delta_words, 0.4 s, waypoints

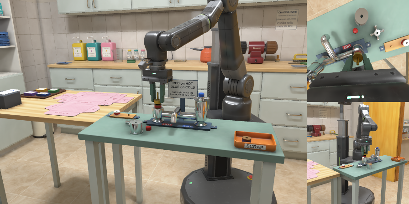R 11 253 939, 0 100 0, -85 0 53, 29. Camera 1175, -1 27 96, 100 3 0

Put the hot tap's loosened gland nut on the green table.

R up 1 ccw 53 close 10
